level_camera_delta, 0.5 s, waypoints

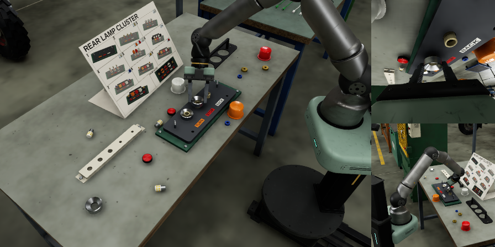R 50 750 840, -5 82 -57, 100 0 -8, 47. Base. Camera 810, 0 73 69, 100 -1 0

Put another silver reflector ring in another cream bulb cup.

R500511500500501499489 B500500500
